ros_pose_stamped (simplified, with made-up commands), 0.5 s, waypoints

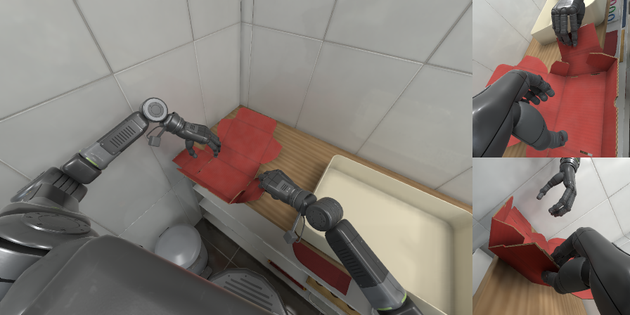R 409 72 890, 41 43 -80, 17 83 53, 0, tips 15 38 124, 21 51 126, 4 51 125, -13 50 122, -28 49 109. L 424 298 941, 6 -11 -99, -38 92 -13, 60, tips 15 -10 124, 21 -84 125, 4 -84 125, -12 -85 122, -27 -87 109. Base. Head 22 50. Camera 64 31 1449, 59 24 -77, 38 -93 0
right_pose: {position: {x: 0.4086, y: 0.0717, z: 0.8896}, orientation: {x: 0.140, y: 0.939, z: 0.258, w: 0.178}}
right_gripper: {position: 0.0000}
right_thumb: {thumb_x: 0.0154, thumb_y: 0.0379, thumb_z: 0.1244}
right_index: {index_x: 0.0214, index_y: 0.0509, index_z: 0.1258}
right_middle: {middle_x: 0.0039, middle_y: 0.0511, middle_z: 0.1247}
right_ring: {ring_x: -0.0128, ring_y: 0.0499, ring_z: 0.1222}
right_little: {little_x: -0.0279, little_y: 0.0494, little_z: 0.1095}
left_pose: {position: {x: 0.4242, y: 0.2985, z: 0.9409}, orientation: {x: -0.197, y: 0.978, z: -0.061, w: 0.016}}
left_gripper: {position: 0.0597}
left_thumb: {thumb_x: 0.0145, thumb_y: -0.0096, thumb_z: 0.1243}
left_index: {index_x: 0.0208, index_y: -0.0842, index_z: 0.1254}
left_middle: {middle_x: 0.0040, middle_y: -0.0844, middle_z: 0.1252}
left_ring: {ring_x: -0.0124, ring_y: -0.0850, ring_z: 0.1216}
left_little: {little_x: -0.0275, little_y: -0.0870, little_z: 0.1092}
base: {forward: 0.0000, left: 0.0000, turn_left: 0.000}
head: {pan: 0.385, tilt: 0.874}

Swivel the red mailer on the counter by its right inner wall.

right_pose: {position: {x: 0.4086, y: 0.0716, z: 0.8895}, orientation: {x: 0.141, y: 0.939, z: 0.258, w: 0.178}}
right_thumb: {thumb_x: 0.0172, thumb_y: 0.0606, thumb_z: 0.1147}
right_index: {index_x: 0.0194, index_y: 0.0359, index_z: 0.1198}
right_middle: {middle_x: 0.0049, middle_y: 0.0461, middle_z: 0.1220}
right_ring: {ring_x: -0.0119, ring_y: 0.0461, ring_z: 0.1202}
right_little: {little_x: -0.0277, little_y: 0.0490, little_z: 0.1094}
left_gripper: {position: 0.0600}
left_thumb: {thumb_x: 0.0145, thumb_y: -0.0095, thumb_z: 0.1243}
left_index: {index_x: 0.0208, index_y: -0.0839, index_z: 0.1254}
left_middle: {middle_x: 0.0039, middle_y: -0.0845, middle_z: 0.1251}
left_ring: {ring_x: -0.0124, ring_y: -0.0848, ring_z: 0.1216}
left_little: {little_x: -0.0271, little_y: -0.0872, little_z: 0.1094}
base: {forward: 0.0000, left: 0.0001, turn_left: 0.000}
head: {pan: 0.387, tilt: 0.874}
